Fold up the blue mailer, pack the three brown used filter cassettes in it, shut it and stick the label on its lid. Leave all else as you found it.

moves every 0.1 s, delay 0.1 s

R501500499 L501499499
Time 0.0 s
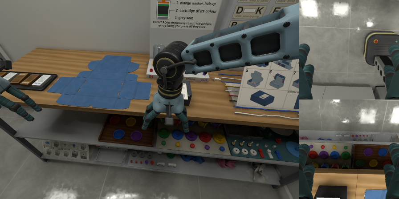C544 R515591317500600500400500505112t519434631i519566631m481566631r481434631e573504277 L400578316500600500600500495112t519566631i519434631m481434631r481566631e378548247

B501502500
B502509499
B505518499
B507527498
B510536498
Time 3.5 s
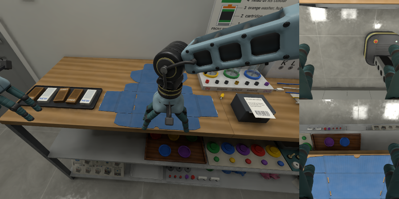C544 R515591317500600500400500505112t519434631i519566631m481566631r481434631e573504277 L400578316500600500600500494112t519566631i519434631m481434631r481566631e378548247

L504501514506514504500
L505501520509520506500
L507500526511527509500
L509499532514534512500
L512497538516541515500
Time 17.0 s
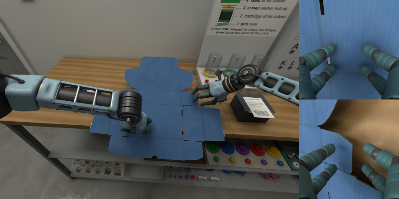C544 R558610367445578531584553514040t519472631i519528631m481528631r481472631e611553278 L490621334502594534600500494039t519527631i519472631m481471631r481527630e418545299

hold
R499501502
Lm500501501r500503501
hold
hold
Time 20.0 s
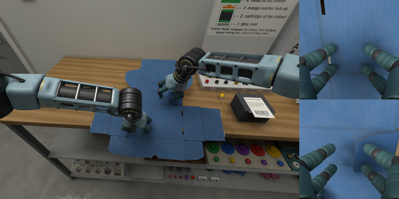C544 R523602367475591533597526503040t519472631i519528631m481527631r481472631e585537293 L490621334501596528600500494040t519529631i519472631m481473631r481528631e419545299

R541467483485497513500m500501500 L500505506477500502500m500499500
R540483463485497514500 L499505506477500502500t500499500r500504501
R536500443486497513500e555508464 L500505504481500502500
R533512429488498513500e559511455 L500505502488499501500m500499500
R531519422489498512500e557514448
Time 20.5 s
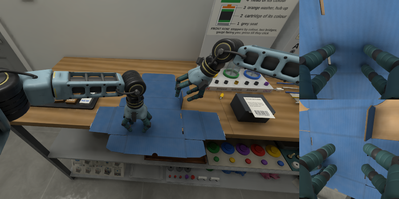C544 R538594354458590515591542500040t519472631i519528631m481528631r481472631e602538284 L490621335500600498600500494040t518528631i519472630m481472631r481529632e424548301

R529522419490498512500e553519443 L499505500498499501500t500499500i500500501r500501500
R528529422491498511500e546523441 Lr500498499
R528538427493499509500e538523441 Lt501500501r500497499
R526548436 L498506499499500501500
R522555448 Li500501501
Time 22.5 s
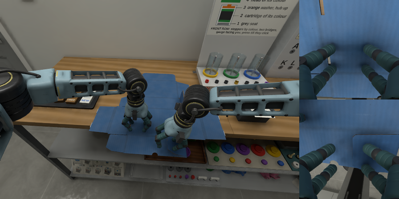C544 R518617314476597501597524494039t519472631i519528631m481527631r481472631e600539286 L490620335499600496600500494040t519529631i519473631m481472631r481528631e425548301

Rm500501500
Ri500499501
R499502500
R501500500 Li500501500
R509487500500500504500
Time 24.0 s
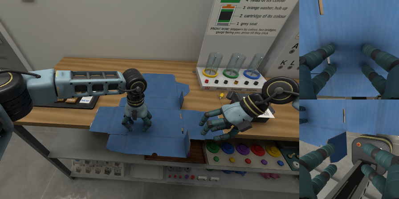C544 R557602318446584503584554495040t519472631i519528631m481528631r481472631e627547255 L490621336500600496600500494040t519528631i519472631m481472631r481528631e425548302

R569546506
R544549504
R515546503
R487532502
R469514503 Li500501500
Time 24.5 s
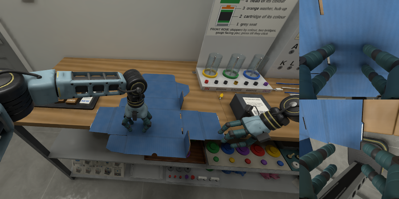C544 R576620321441581503580559495040t519472631i519528631m481528631r481472631e629553248 L489621336499600496600501495040t519528631i519472631m481472631r481528631e425548302

R460494503
R458478503e496491513 Le502503500
R462462503500500498500
R465450502500500495500
R464445502499500492500
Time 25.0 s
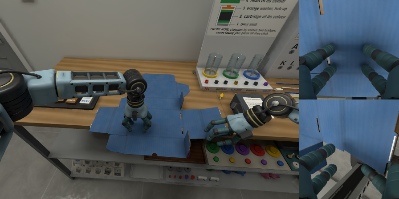C544 R562615321442582503581558495040t519472631i519529631m481528631r481472631e627551254 L490621336499600496600500495040t519528631i519472631m481472631r481528631e425548302

R458446503499500489500
R450454503499500487500 Lt500502501
R442462504499500486500i500496499e471466543
R437474504499500485500
R436484505499500485500i500496499
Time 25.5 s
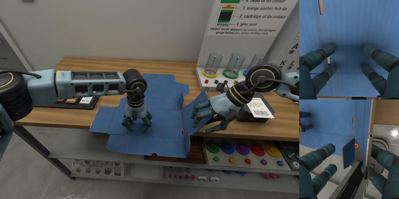C544 R544596323456590502590544495042t519472631i519530631m481528631r481472631e621542264 L490621336500600496600500495040t518528631i519472631m481472631r481528631e425548302

R440494504499500485500
R447501504499500487500i500496500
R463503502500500491500
hold
hold
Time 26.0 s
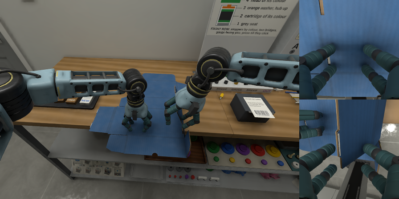C544 R524594323474597501596526494039t519472631i519528631m481528631r481472631e602530282 L490621336500600496600500495040t518528631i519473631m481472631r481528631e425548301

R498500500500500500500
hold
Ri500498499 Li500500501
hold
R506499496500500501500t500488500i500511500m500512501r500489500
R516496488500500503500t500486500i500516500m500514501r500486500
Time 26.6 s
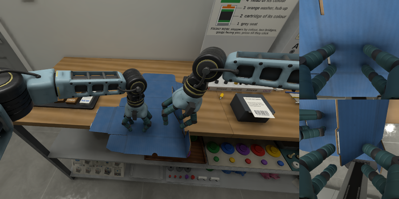C544 R523594323474597501597526494039t519472631i519527631m481528631r481472631e601530282 L490621336500600496600500495040t518528631i519472631m481472631r481528631e425548302

R523494476i500517500m500512500
R524492465501500500500i500513499e527496472
R512495468502500492500i500508499 L498500500501500500500t501501501
R493502485505501482500i500502500 L496488502504500498500
R479514507510502477500i500497501 L490478510508501491500i500499500
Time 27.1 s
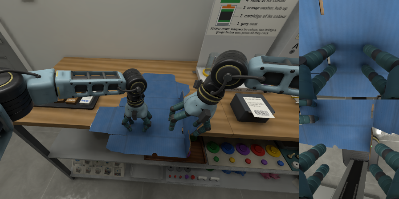C544 R530592314476597503597524495072t519459631i519547630m481542631r481458631e608528275 L489621336500600497600500495040t519528631i519472631m481472631r481528631e424548301

R474526524516502477500i500495501 L482469522512503482500t500499500
R479537532521502482500 L475468532514504474500i500500499
R488546534523501489500 L472468538515505470500t499499499
R496550531519501494500 L470470542516505468500
R500550526513500498500 L467472546516505468500
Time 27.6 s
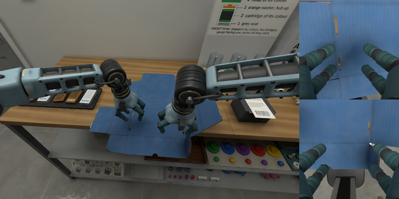C544 R524602322501597523600501494068t519458631i519543631m481542631r481458631e592523285 L484611344523597511597478489040t519528632i519472631m481472631r481528631e410547294

R502544519e486518514 L462481551515504472500
R501535513 L456492555511503480500
R501526509 L458507552507502488500
R501520507 L468520542504501494500
R502515504 L482523528
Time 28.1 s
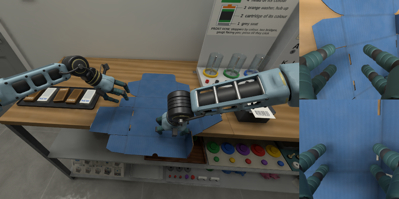C544 R524619331502594533600500494068t519458631i519543631m481542631r481458631e586530290 L469604364555580524583449478040t518528631i519472631m481472631r481528631e399554286

L492517514
R502507502
hold
Rt500499500
Ri500499500
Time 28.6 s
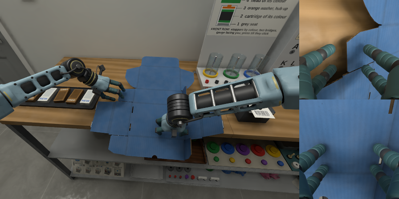C544 R524621332502594534600500494068t519458631i519543631m481542631r481458631e585532291 L464610372557578525582448476040t518528631i519472631m481472631r481528631e402558289

Rm500501501
hold
L502500501
L502501502
Rr500499501
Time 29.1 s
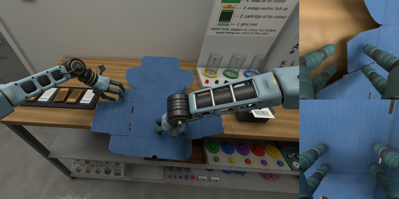C544 R524621332502594534600500494068t519458631i519543631m481542631r481458631e585532292 L464610372557578525582448476040t518528631i519472631m481472631r481528631e402558289

Ri500499500
hold
hold
Ri500498500 L514499499
Rt500498500 L527495497500499501500e508492507
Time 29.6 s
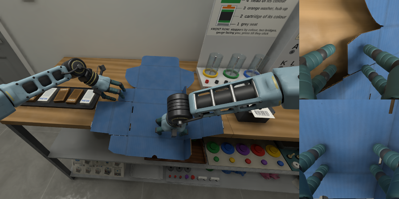C544 R524621332502594534600500494068t519458631i519542631m481542631r481458631e585532292 L464610373557578525582448476040t518528631i519472631m481472631r481528631e403559289

L533482492500498504500
L533470486501497508500
Rm500502500 L534462484501496511500
L539464483501496512500m500501500
L547474487501496513500
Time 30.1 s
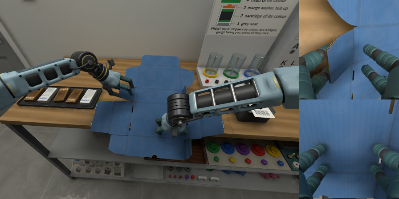C544 R524621332502594534600500494068t519458631i519542631m481542631r481458631e586531292 L477601369549582528587455479041t518528631i519471631m481471631r481528631e405552291

L552486491501495513500
Rr500499500 L554502497501495513500
L551514502501495512500i500502501
L542525506501496511500
L531528508501497509500i500501500m500503499
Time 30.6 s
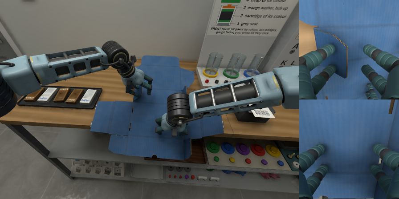C544 R524621332502594534600500494068t519458631i519542631m481542631r481458631e585531292 L496599367532590531595471485040t518528631i519472631m481470631r481528631e419544299

L519523506
Rm500503500
Li500499500m500502500
Rt500501500i500499500
Ri500501500
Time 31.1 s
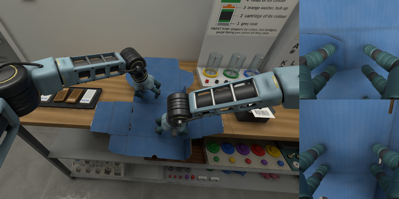C544 R524621332502594533600500494068t519457631i519541631m481542631r481458631e585531292 L502605369526591532597478487040t518528631i519472631m481473631r481528631e430545303

hold
R502505502497500500500 L494493499499501498500m500500501
R503505504490500500500m500503501 L484480497496502495500
R503504505483500501500 L471467497491502492500
R502504505479500501500m500503501r500499501 L462460498486503490500m500499500
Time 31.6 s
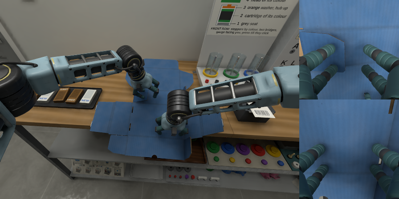C544 R524621332502596528600500494068t519457631i519541631m481542631r481458631e585532292 L499602368528591530596475486040t518528631i519472631m481473631r481528631e428545302

R502505505477500501500 L458467489483503489500
R502505505476500502500i500501500 L456483470483503489500
R502505504480500502500t500501500 L456500449485502489500m500499500e443506472
R501505502i500501500 L457513435487502489500
Rt500502500 L458519427488501489500
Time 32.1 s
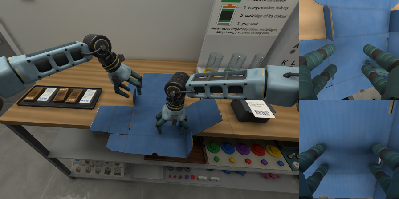C544 R524621333500600497600500495068t518457631i519542631m481542632r481457631e583538293 L483594357543590511590458490040t518528631i519472631m481472631r481528631e412545295

R501505499498500500500m500500499r500501500 L460523425488501489500
Rt500501501m500498500 L460529427489501491500
Ri500500501m500498500 L461537432491502493500
Rm500499500 L464547440
L470555451496501498500
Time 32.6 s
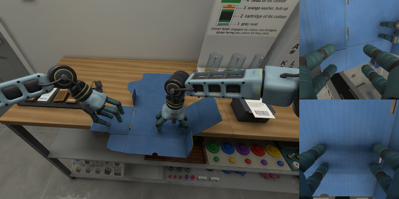C544 R524621334499600496600500495068t519458631i519543631m481542631r481458632e583540294 L468605329554584499584446495040t518528631i519472631m481472631r481528631e389552275

R502506499i500499501 L485553465
L505542479
L522520489499500502500
L530493494500500505500e510494520
Rt500499501 L534472496501500509500e514487525
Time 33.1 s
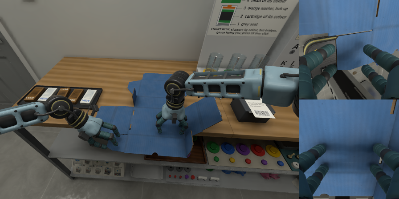C544 R524621334500600496600500495068t519459631i519543631m481542631r481458632e583540294 L466621318555584497584445496040t518528631i519472631m481471631r481528631e384557266

Rt500499500i500498500 L538461497501500512500
L544463497501500514500i500501500
L551473496501500514500m500502500
L556489496501500514500
Ri500498501 L556506495501500514500m500502499
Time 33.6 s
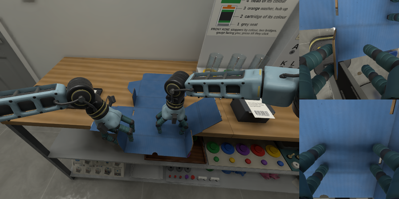C544 R524621334500600496600500495068t519458631i519543631m481542631r481458632e583540294 L482609317540592498592460495041t518528631i519471631m481471632r481528631e392551279

L550520496501500513500i500502499e556494543
L539529496501500511500m500503499
Ri500498501 L526528498501500508500
L514519499i500502500m500501500
Lm500499500
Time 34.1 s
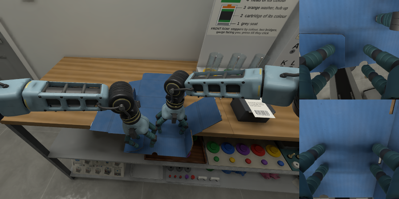C544 R524621334500600496600500495068t518458631i519542631m481542631r481458632e582539294 L498617316524597498597476495040t518528631i519472631m481473631r481528631e412549296

hold
hold
Rt500500501
L500500500i500501501
L492487501499501496500
L482471501499501492500
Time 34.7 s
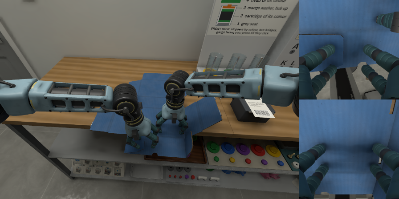C544 R524621334500600496600500495068t519458631i519542631m481542631r481458632e583539295 L499618316523597499597477495040t518528631i519472631m481472631r481528631e413549297

L469453502499500489500
R501506499 L459445504499500488500
Rt500502500i500495500m500496500r500503500 L445455509499500486500i500499500
Rt500506499i500490499m500491499r500509499 L433472514498500485500
Rt500507499i500488499m500489499r500511499 L423492518498500483500
